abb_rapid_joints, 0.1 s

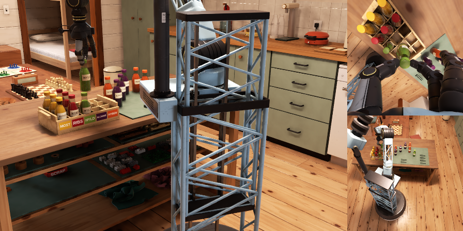R joints -18 27 30 103 -22 54 80, 554 420 1104, 7 -3 -100, 93 -36 8, 22, tips 0 -25 175, 30 95 176, 0 21 177, -30 95 176. Torso joints 543. Base. Camera -1354 562 1464, 90 -28 -33, -30 -96 0
MoveAbsJ [-18.4,26.8,30.5,102.7,-21.5,53.8,79.6], vmax, fine, tool0;
g_MoveTo 22.2;
Set_thumb [0.0,-24.8,175.1];
Set_index [30.3,95.1,175.9];
Set_middle [0.0,20.8,177.1];
Set_ring [-30.3,95.1,175.9];
Set_torso [543.0];
Set_base [0.0,0.0,0.0];

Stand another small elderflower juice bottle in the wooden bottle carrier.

MoveAbsJ [-21.9,29.4,30.7,102.5,-23.6,52.2,84.6], vmax, fine, tool0;
g_MoveTo 7.5;
Set_thumb [0.0,-8.8,169.1];
Set_index [30.3,94.8,176.1];
Set_middle [0.0,-2.3,167.2];
Set_ring [-30.3,94.8,176.1];
Set_base [0.1,0.0,0.0];
